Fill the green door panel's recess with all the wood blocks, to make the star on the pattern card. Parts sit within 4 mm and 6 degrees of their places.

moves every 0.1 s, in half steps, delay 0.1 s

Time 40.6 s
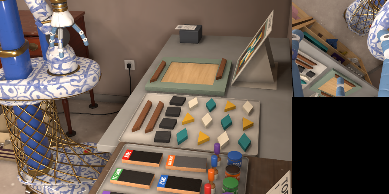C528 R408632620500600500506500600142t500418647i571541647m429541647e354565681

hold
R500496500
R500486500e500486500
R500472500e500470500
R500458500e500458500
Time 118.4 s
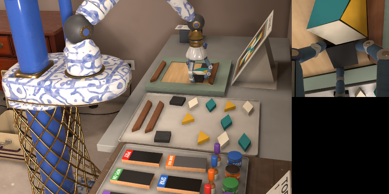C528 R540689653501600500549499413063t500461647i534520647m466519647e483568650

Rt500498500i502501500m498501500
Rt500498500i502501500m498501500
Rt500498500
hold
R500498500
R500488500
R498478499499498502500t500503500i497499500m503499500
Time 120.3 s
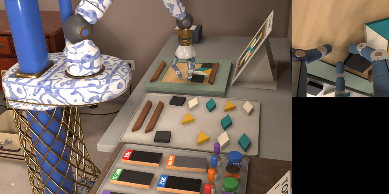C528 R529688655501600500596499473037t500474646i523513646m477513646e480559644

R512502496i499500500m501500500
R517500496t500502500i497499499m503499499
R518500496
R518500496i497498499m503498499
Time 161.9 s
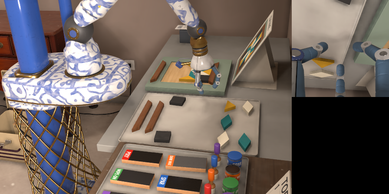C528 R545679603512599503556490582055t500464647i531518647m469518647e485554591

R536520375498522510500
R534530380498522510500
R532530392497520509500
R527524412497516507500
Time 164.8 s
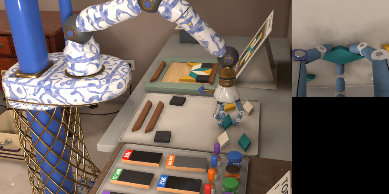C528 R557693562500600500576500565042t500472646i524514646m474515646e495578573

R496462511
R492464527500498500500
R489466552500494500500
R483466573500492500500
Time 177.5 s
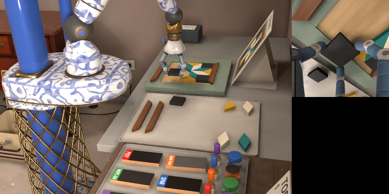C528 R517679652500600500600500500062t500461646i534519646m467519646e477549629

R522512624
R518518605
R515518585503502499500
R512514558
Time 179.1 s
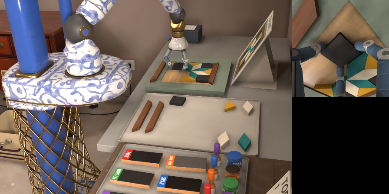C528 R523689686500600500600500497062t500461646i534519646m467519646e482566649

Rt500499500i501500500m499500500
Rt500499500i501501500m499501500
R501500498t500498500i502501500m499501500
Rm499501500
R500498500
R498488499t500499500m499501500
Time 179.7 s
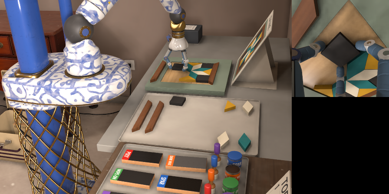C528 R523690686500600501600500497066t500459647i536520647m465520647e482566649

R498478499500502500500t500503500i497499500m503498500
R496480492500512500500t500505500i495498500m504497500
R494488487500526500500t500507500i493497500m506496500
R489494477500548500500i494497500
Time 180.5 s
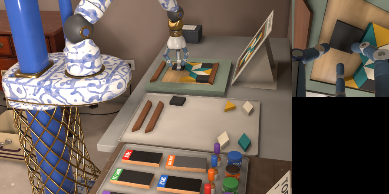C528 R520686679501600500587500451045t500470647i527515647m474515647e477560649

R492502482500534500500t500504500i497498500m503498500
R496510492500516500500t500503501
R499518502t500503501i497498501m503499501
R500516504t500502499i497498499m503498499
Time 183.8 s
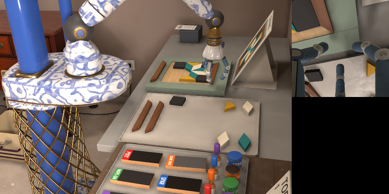C528 R557679624500600500549500413054t500465647i530517647m470517647e494565622

R563508400500512500500
R564518398498514499500
R562528403499512497500
R553530415501510498500
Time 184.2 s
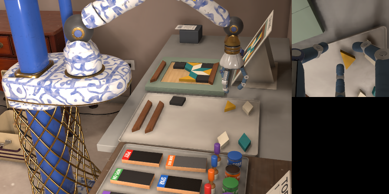C528 R571681602500600500541500409054t500465647i530517647m470517647e502576611

R544524429501510498500
R531516452
R519510471499504497500
R509504486
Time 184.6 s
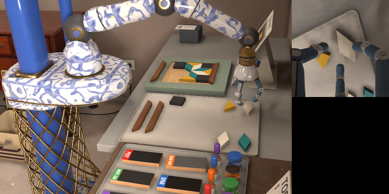C528 R580686587500600501535500406054t500465647i530517647m470517647e507591601

hold
hold
hold
hold
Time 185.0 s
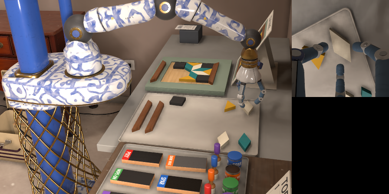C528 R582687586501600500534500406054t500465647i530517647m470517647e507593600

R501510503
R501522503500502500500
R499526502
R498524499
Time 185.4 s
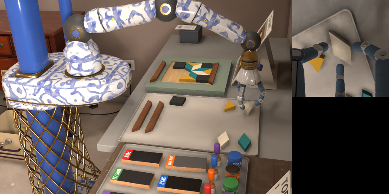C528 R582690586501600500533500406054t500465647i530517647m470517647e507595600

R500516500
R502510501t500503500i498499500m503499500
R500504500t500505500i496498500m505498500
Rt500505500i496498500m505498500
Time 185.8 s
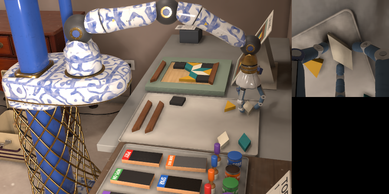C528 R582693586501600500533500406051t500467647i530517646m471517647e508597600

Rt500505500i496498500m505497500
Rt500504500i496498500
Rt500501499i498499499m502499499
R500496500t500502499i495498498m504498498
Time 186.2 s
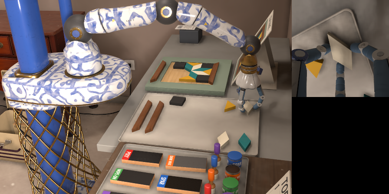C528 R582693586501600500533500406043t500472647i527515647m475514647e508597600

R500482500
R499466502i496498499
R491462512500496500500m504499499
R482464525499490502500
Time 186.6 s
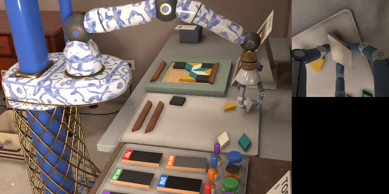C528 R582688586501600500533500406042t500472646i526515646m475514646e507595600

R470464546499484502500m504500499
R456466567500478500500
R442470587500470500500
R432476601499464502500
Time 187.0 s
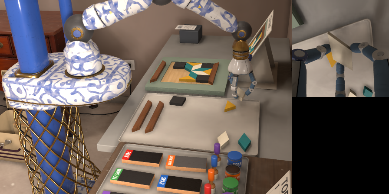C528 R574681597501600500546499411042t500472646i527515646m476514646e504581606

R428488608501462503500
R428496608501462503500
R429500606499464502500
R430500606499464502500
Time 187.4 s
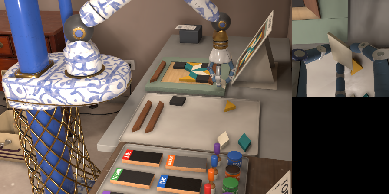C528 R559679620501600500568499427042t500472646i527515646m476514646e495566617

R430498608502462501500
R430498608502462501500
R430500606499464502500
R430502608499464502500
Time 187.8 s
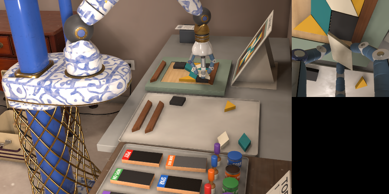C528 R543679642501600500586499449042t500472646i527515646m476514646e488559627

R430506606499462502500
R432512603502462501500
R440518591502470501500
R451518574500476500500
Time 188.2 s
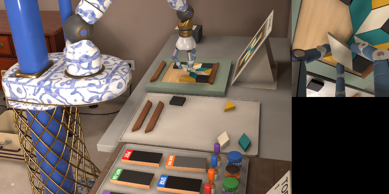C528 R528681664501600500596499473042t500472646i527515646m476514646e481556637

R467514549500482500500i495497498
R479508528502488501500
R491504514
Ri496498499
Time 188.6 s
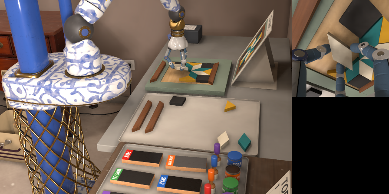C528 R521684674501600500599500485042t500472646i527514646m476514646e479558643

hold
hold
R501508498i495498499
R501518498500498500500
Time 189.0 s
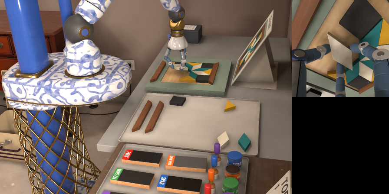C528 R521684674500600501599500485042t500472646i527515646m476514646e479558643

R500522500
R498522499
R500516500
R500508500i496498499m502500500
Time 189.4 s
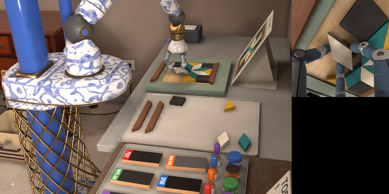C528 R521689674500600501599500486042t500472646i527515647m476514646e481560645

Rt500501500i499499500m501500500
Rt500499500i501500500m499500500
Rt500498500i501501500m499501500
Rt500497500i502501500m498501500
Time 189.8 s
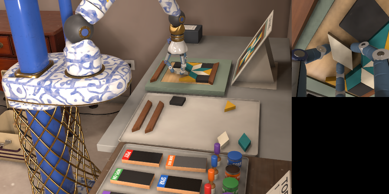C528 R521689674500600501599500486044t500471646i528515647m475514646e481561645

hold
Rt500498500m498501500
Ri499500500
R501500498501500498500t500499500m499501500
R499496497512502492500
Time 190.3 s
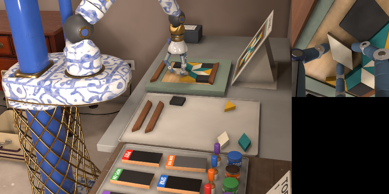C528 R521689674501600501599500486049t500468646i529516647m472516647e481561645

R498492495523502483500
R496492492525500477500i500501500
R497494497522500481500
R505496508515500489500
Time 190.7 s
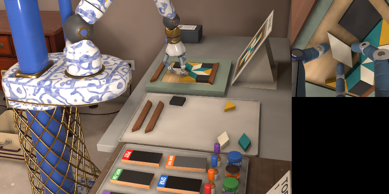C528 R521688673513598515598490484049t500468646i528516647m472516647e481557639

R513496516
R518498520
R516500519
R510500512
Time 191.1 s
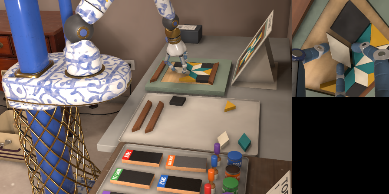C528 R524687677516597520598487484049t500468646i528517647m472516647e482556637

R504500506
hold
hold
R499494497
R496490494
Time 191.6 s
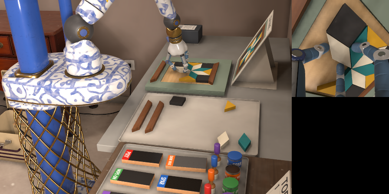C528 R525688678516597520598487484049t500468646i528517647m472516647e482557638

R496486494
R500480496t500497500i502501500m497501500
R502474488500498500500i503501500m497502500
R504470472498496499500
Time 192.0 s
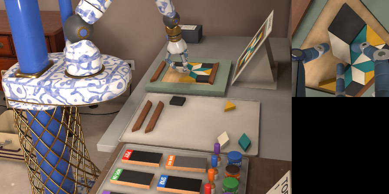C528 R525685677516597520598487484050t500467646i529517647m472516647e481555637

R508474443496492500500t500499500m499501500
R512482421494486500500
R515490397493482502500
R518496383493482502500
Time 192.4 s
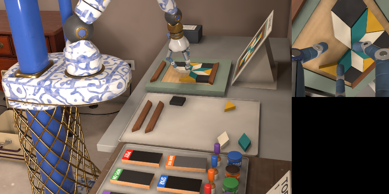C528 R526679666515597518599486490055t500465646i531518647m469518647e480551628

R520500373493480502500
R520500373491478501500
R519500375491478501500
R518500377491480501500
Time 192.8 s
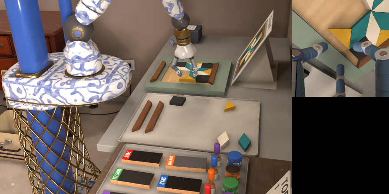C528 R531679641512598515599487506055t500465646i531518647m469518647e483549610

R519500375493480502500
R520500373493480502500
R519500375492480504500
R519500375490478503500
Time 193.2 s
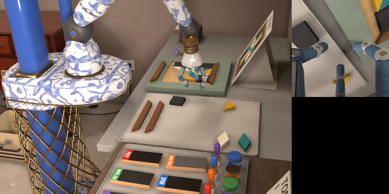C528 R535679614509599512597488521055t500465646i531518647m469518647e483551594

R519498375491478501500
R519500375493480502500
R520500373493480502500e494530430
R521500375493480502500
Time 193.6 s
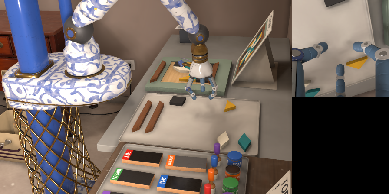C528 R539679587506599508592491537055t500465646i531518647m469518647e482555579

R519502375492480504500
R519508375492478504500
R520520377495478502500
R520530377495480502500
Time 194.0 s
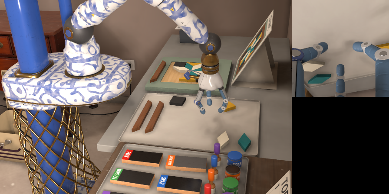C528 R544680561503600504586495552055t500465646i531518647m469518647e481563566

R516530393493484502500
R515522414493486502500
R509514441496490500500
R507510464497494501500
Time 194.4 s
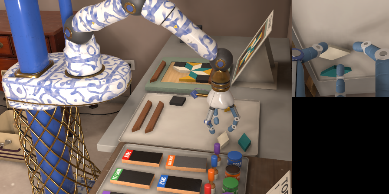C528 R548685538501600501578499563055t500465646i531518647m469518647e483576556

R504504484
R501502496498498499500
hold
hold
